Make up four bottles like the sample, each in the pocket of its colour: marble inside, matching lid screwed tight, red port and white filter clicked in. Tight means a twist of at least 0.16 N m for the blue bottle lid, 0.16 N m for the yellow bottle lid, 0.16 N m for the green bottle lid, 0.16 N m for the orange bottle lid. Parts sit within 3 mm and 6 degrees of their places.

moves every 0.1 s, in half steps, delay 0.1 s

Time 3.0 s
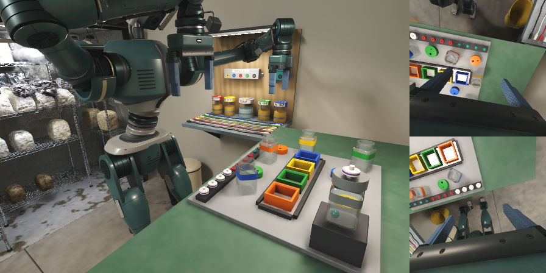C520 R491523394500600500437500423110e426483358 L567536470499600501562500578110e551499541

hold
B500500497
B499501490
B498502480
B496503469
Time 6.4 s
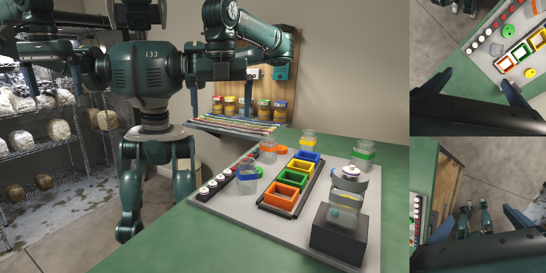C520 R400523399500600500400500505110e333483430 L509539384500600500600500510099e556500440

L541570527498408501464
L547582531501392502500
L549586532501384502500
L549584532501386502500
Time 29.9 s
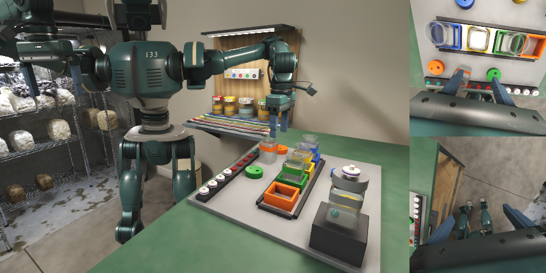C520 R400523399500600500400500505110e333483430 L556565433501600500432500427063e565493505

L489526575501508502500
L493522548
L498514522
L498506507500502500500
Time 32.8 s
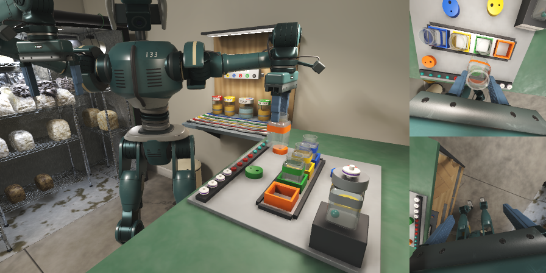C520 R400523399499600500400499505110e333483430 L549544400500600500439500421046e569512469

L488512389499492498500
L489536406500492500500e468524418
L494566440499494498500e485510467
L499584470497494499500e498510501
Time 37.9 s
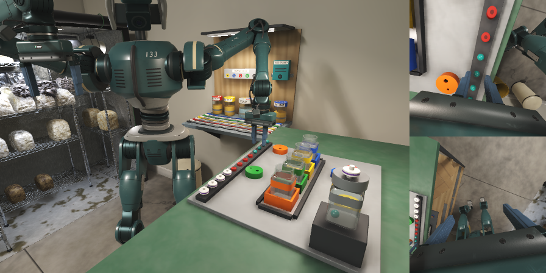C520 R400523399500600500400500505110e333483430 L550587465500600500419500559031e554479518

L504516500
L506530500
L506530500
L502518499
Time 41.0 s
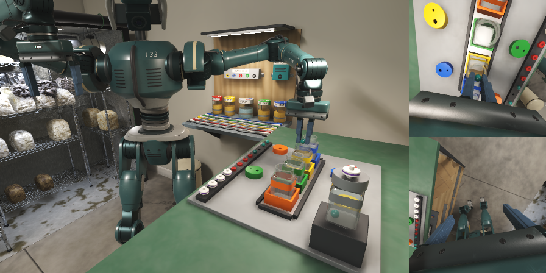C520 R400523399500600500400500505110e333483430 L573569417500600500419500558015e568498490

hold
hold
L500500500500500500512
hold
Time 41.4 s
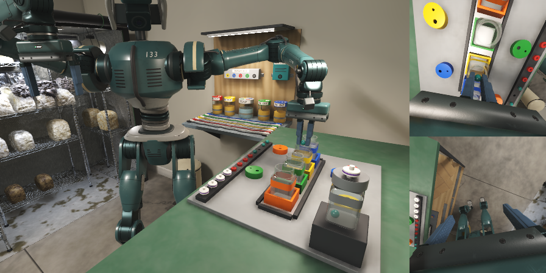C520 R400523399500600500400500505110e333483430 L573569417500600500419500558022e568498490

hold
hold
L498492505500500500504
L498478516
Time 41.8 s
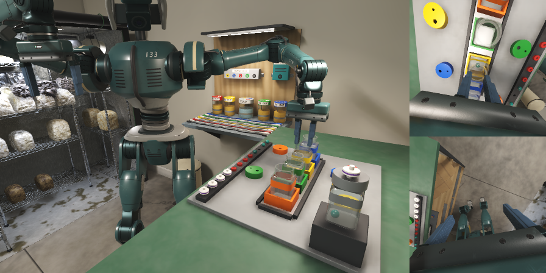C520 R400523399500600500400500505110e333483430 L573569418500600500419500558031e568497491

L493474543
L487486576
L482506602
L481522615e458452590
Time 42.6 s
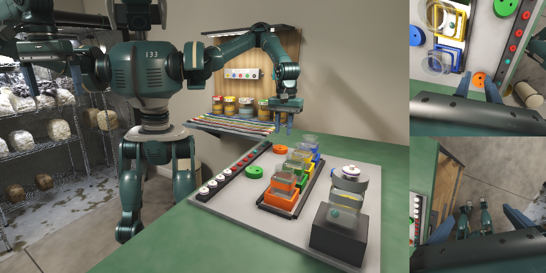C520 R400523399500600500400500505110e333483430 L567573456500600500419500558031e554481520

L481548611e452480553
L483550604e457488545
L486546585
L491538559
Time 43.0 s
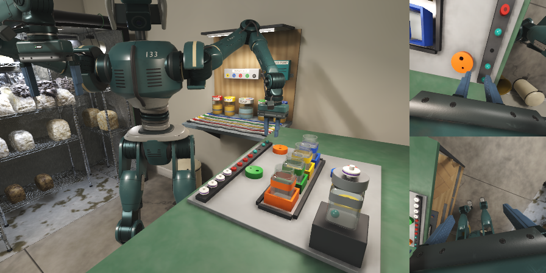C520 R400523399500600500400500505110e333483430 L563583478500600500419500558031e545478530

L496524534e497490497
L499512513
L499502503
hold
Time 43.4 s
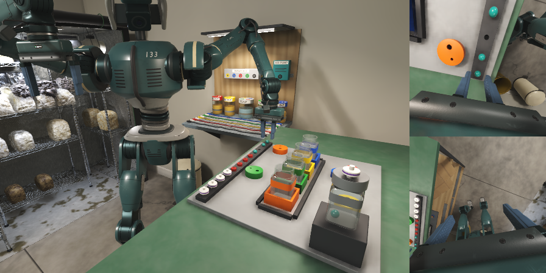C520 R400523399500600500400500505110e333483430 L562587482500600500419500558031e544477530

hold
L503514501e512496482
L503528501e524494467
L501530502e523500472
L500520500e514504486
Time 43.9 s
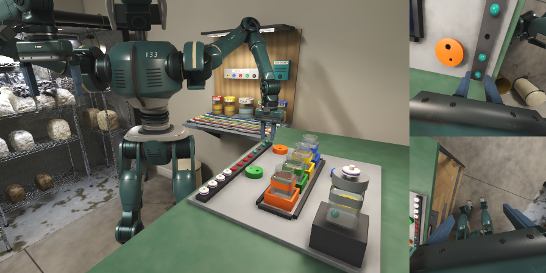C520 R400523399500600500400500505110e333483430 L563590482500600500419500558031e548476525

L501510502
L500504500
hold
hold
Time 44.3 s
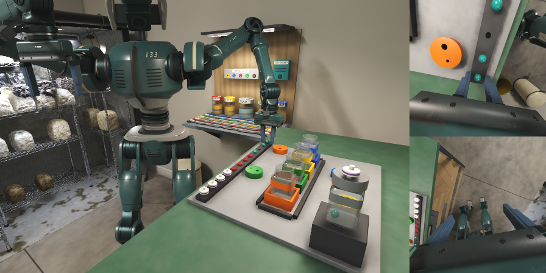C520 R400523399500600500400500505110e333483430 L563592483500600500419500558031e549477524

L500500500500500500481
hold
hold
hold
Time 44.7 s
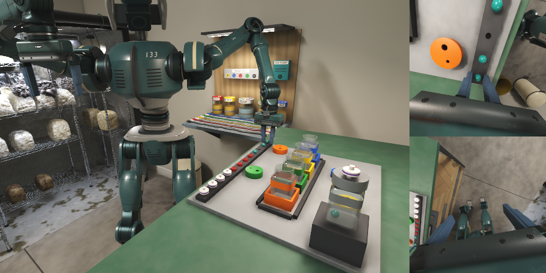C520 R400523399500600500400500505110e333483430 L563592483500600500419500558016e549477524

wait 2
L500498500
L503484497
L506468489
L515450468
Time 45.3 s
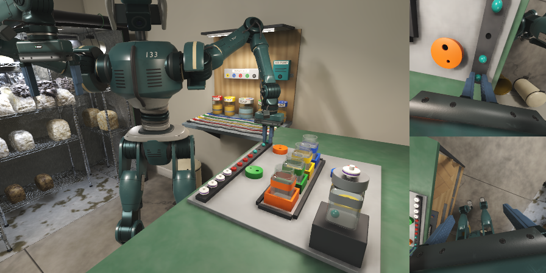C520 R401523399499600500400499505110e333483430 L563590482500600500419500558015e547475525

L526440447
L536438428
L543438417
L545442412e531516470
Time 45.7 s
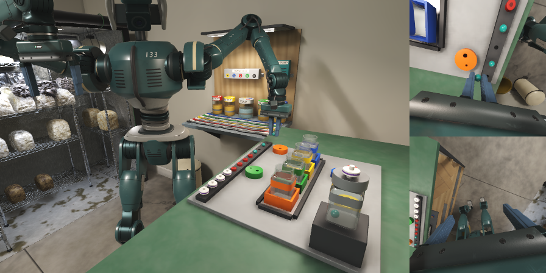C520 R400523399499600500400499505110e333483430 L570576468500600500419500558015e549474522

L548448408
L549454406
L547462406
L544476410
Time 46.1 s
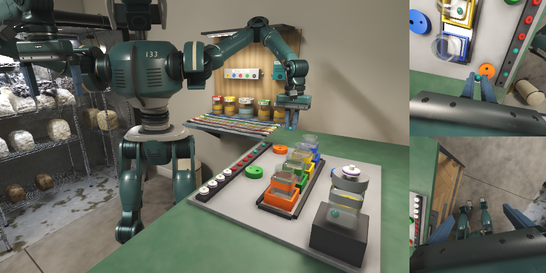C520 R400523399499600500400499505110e333483430 L579567451500600500419500558015e557479512

L541494419
L530514445
L517526472
L506520489
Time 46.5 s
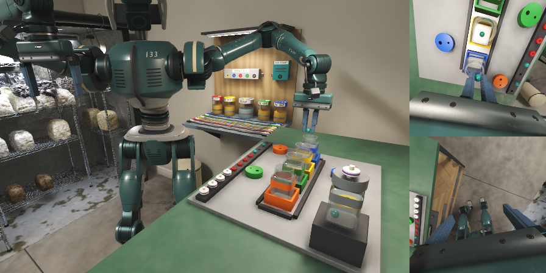C520 R401523399499600500400499505110e333483430 L586568436499600500419499558015e563485501

hold
hold
hold
L500500500500500500512
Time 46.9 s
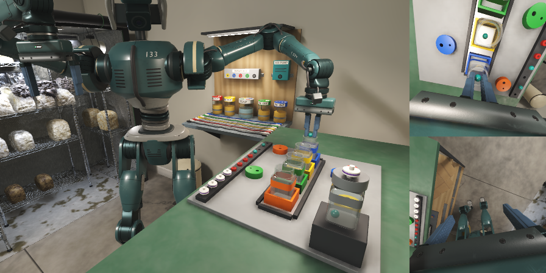C520 R400523399500600500400500505110e333483430 L586569436500600500419500558015e563485501

hold
hold
hold
L494494507
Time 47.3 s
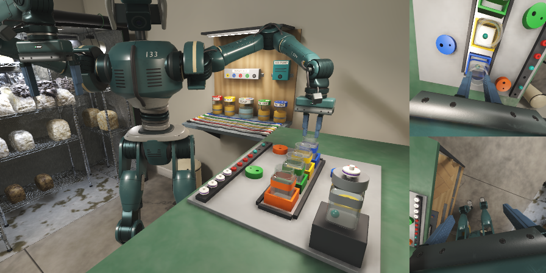C520 R400523399500600500400500505110e333483430 L586569436500600500419500558027e563485501

L488484518
L472482537
L451492562e468468555
L437508581e458466568
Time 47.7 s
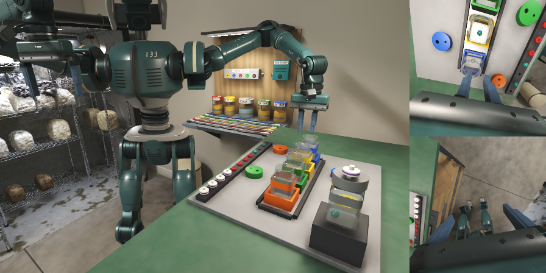C520 R400523399500600500400499505110e333483430 L579567445500600500419500558027e559480508

L430520590
L428532591500500500504
L429542588
L433552582
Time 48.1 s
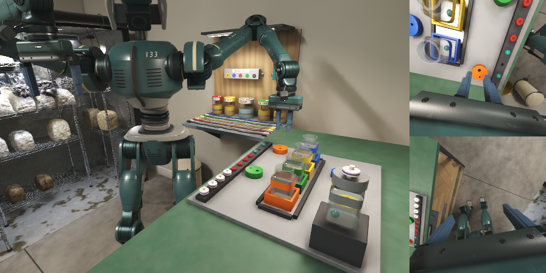C520 R400523399500600500400500505110e333483430 L566573462501600500419501558031e549473520

L442560572
L458560553e498504505
L476552531
L490536513
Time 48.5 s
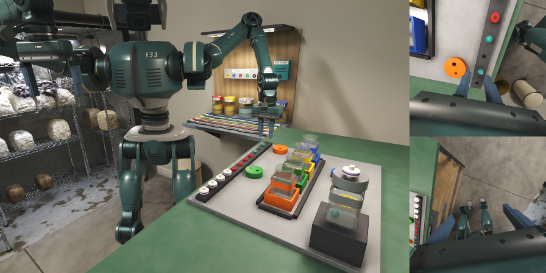C520 R400523399500600500400500505110e333483430 L557585474500600500419500558031e548473522

hold
L500504500
L500500500
hold
L501508502
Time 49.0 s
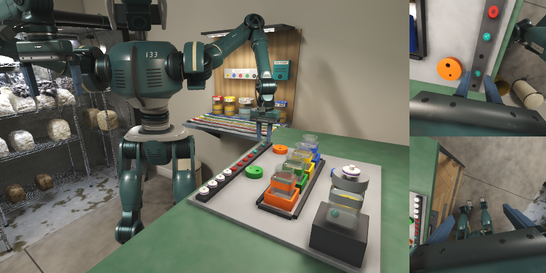C520 R400523399500600500400500505110e333483430 L556587474500600500419500558031e549474521

L503524501
L503530501
L502526499
L500514500
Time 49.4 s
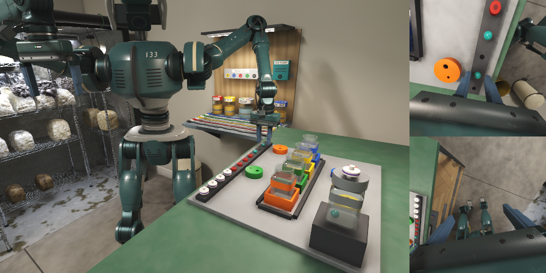C520 R401523399500600500400500505110e333483430 L557592474500600500419500558031e552477519

L500508500
L500502500500500500481
hold
hold
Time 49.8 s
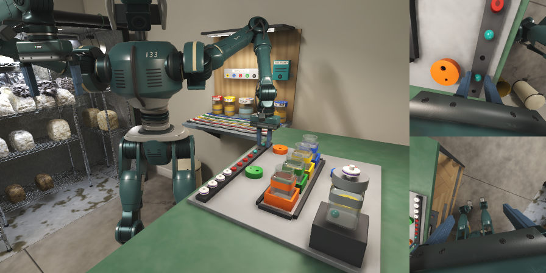C520 R400523399500600500400500505110e333483430 L557593474500600500419500558016e553477518

hold
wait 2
L500492496
L500476489
L502458467
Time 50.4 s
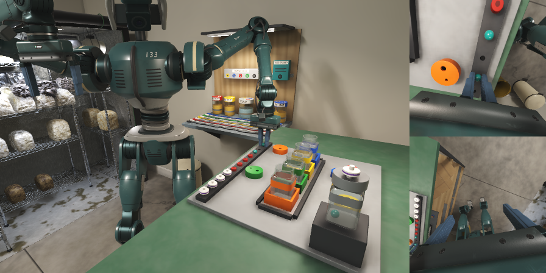C520 R401523399499600500400499505110e333483430 L557590473500600500419500558015e552476519

L503448437
L504446411e519512484
L504446395e531524470
L506448388e538532455
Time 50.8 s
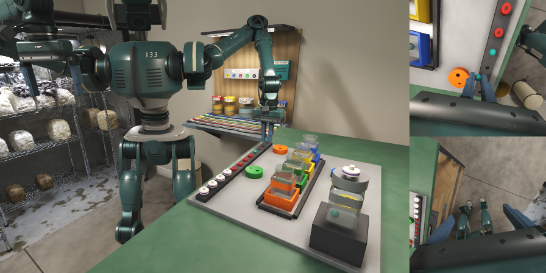C520 R400523399500600500400500505110e333483430 L557581459500600500419500558015e555478515

L505454386e544538442
L506456384
L505460382
L505466382
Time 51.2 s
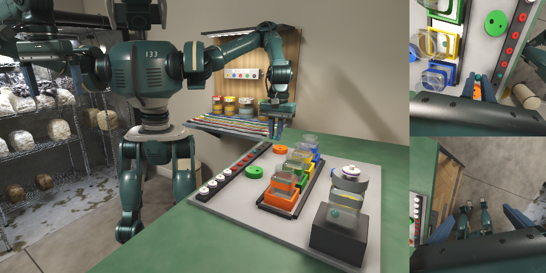C520 R400523399499600500400499505110e333483430 L559570432500600500419500558015e564487501

L507470381
L507478381
L507490386
L505506408
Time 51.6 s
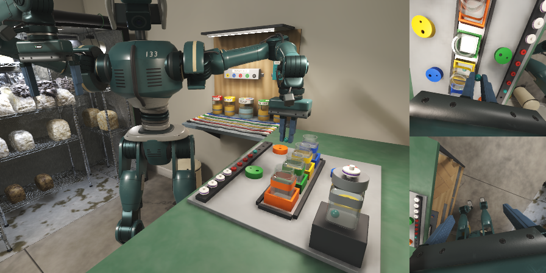C520 R400523399499600500400499505110e333483430 L560565407500600500419499558015e570504481

L503522441
L502524471
L500514489
hold
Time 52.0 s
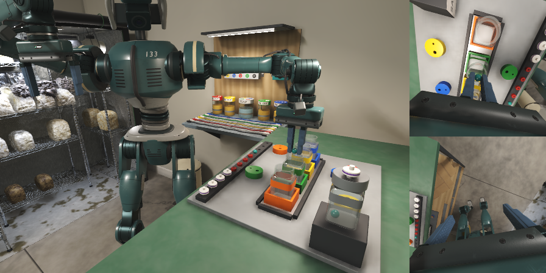C520 R400523399500600500400500505110e333483430 L560569399500600500419500558015e569512473

L500500500
hold
L500500500500500500512
hold
L500500500
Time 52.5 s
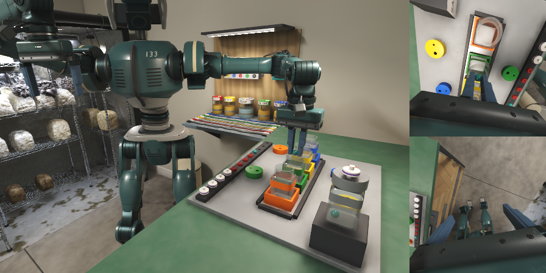C520 R400523399500600500400500505110e333483430 L560569399500600500419500558023e569512473

hold
L498492505500500500504
L496480512
L492476533
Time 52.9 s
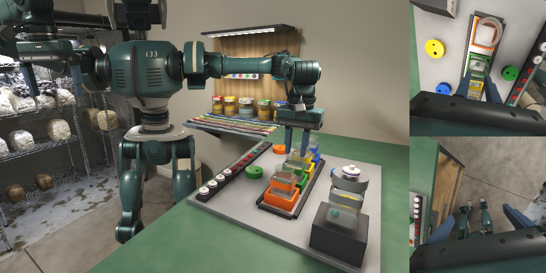C520 R400523399500600500400500505110e333483430 L560568400500600500419500558031e569511474

L482486565
L474504592e495424581
L470520604
L470532609
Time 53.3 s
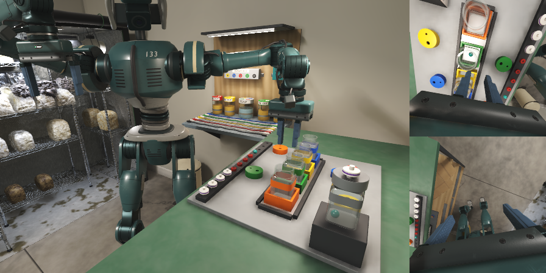C520 R400523399500600500400500505110e333483430 L555567417501600500419501558031e568497489

L470540609
L471544606
L471546606
L472548599
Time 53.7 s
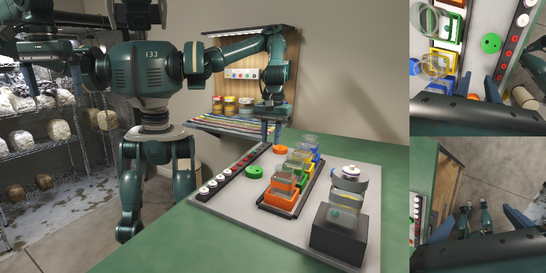C520 R400523399500600500400500505110e333483430 L549576439501600500419501558031e562483503

L474550592e476472533
L480544575e483484524
L486536551
L492524529
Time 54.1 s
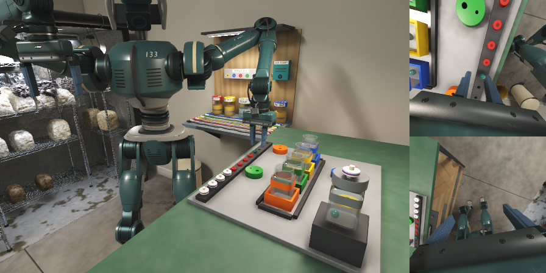C520 R400523399500600500400500505110e333483430 L545584454500600500419501558031e558479508

L496512512
hold
hold
hold
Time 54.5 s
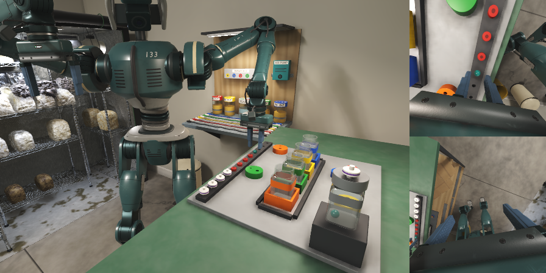C520 R400523399500600500400500505110e333483430 L544587457500600500419500558031e559479508

hold
L502514499
L504530499
L504530499
L500520500
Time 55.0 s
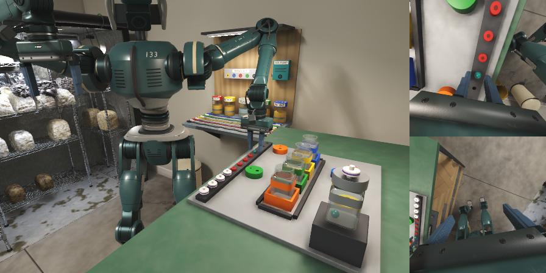C520 R401523399499600500400499505110e333483430 L545591456500600500419500558031e561481505

L500510500
L500504500500500500481
hold
hold
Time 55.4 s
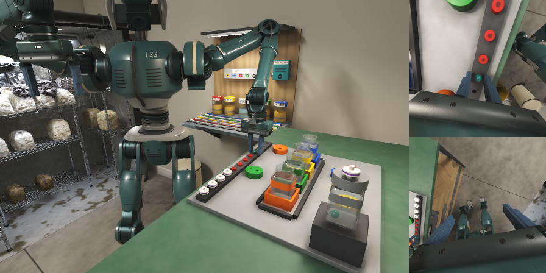C520 R400523399500600500400500505110e333483430 L545593456500600500419500558019e561482504

hold
L502498499
L502484493
L501468480
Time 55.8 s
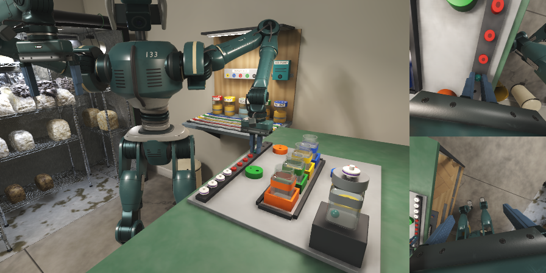C520 R401523399499600500400499505110e333483430 L545590456500600500419500558015e561481504

L500452451
L502444422
L504444400
L504448389
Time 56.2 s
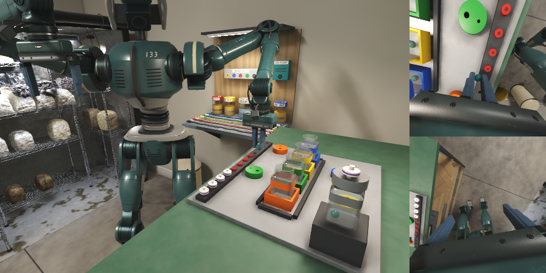C520 R400523399500600500400500505110e333483430 L545580442500600500419500558015e563484502

L504452385
L503454383
L503458383
L505462380
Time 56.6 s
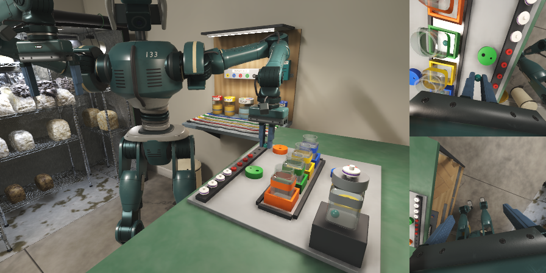C520 R400523399500600500400500505110e333483430 L546570414500600500419500558015e569499486

L506468379
L505474380e489596390
L503484383e474580385
L502496390e465562395
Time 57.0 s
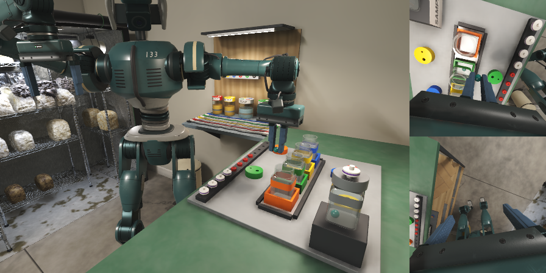C520 R400523399499600500400499505110e333483430 L547565389499600501419499558015e567518464

L503516421
L504526455
L505520481
hold
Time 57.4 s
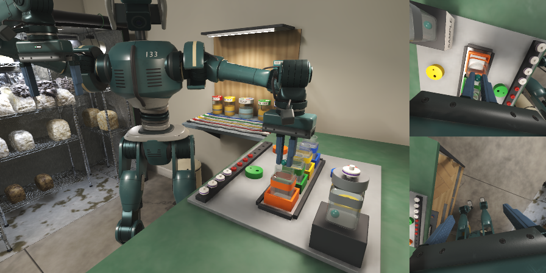C520 R401523399499600500400499505110e333483430 L547569381499600501419499558015e562525453

hold
hold
L500502500500500500512
hold
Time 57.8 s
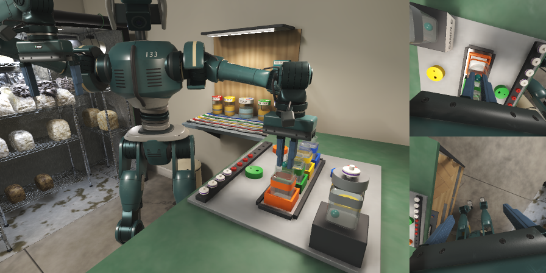C520 R400523399500600500400500505110e333483430 L547569381500600500419500558025e562525453

hold
hold
L501496502499504498540
L498482507499518498540
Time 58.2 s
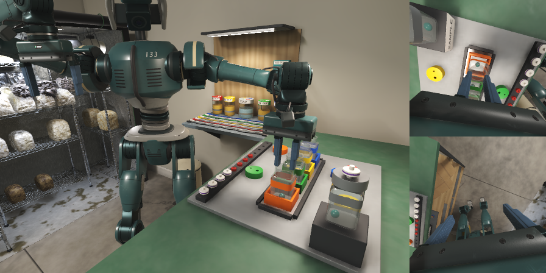C520 R400523399500600500400500505110e333483430 L547569381500600500419500559035e562525453

L495470519500536500538
L487472548500560500500
L479486577500582500500
L474508598500600500500
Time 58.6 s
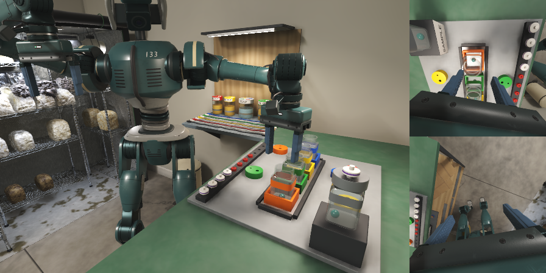C520 R400523399500600500400500505110e333483430 L544564392500600500457500590074e566520461

L469530607500610500500
L468552605500614500500
L472566599500614500500
L478578580502608499500
